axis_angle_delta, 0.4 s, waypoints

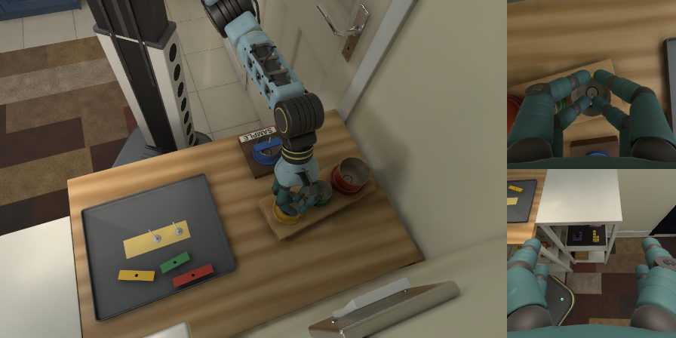R 391 -289 248, 60 48 -65, 59 -81 -5, 112, tips 19 -66 131, 19 66 131, -19 66 131, -19 -66 131. L 292 579 114, 35 22 -91, 46 -89 -4, 2, tips 19 10 129, 19 -9 129, -19 -8 130, -19 7 130. Base. Camera 546 514 734, -45 -7 -89, -27 96 6

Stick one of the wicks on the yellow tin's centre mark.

right position: 0.0 0.0 0.0
left position: 0.0 0.0 0.1; gripper: 0.6; thumb: 0.0 0.3 0.0; index: 0.0 -0.2 0.0; middle: 0.0 -0.2 0.0; ring: 0.0 0.2 0.0
base: 0.0 0.0 0.0
